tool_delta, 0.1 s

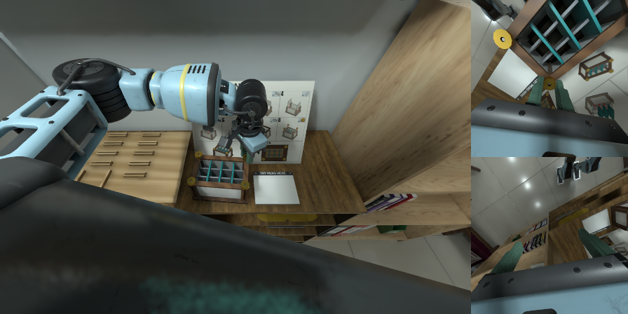R 366 182 56, 0 100 0, -97 0 26, 110. L 37 423 317, 1 100 0, -50 0 86, 24. Base. Head 15 53. Camera 542, 0 80 60, 100 0 0

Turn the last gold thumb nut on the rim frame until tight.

R500500500 L501500500500501515511 B500500500
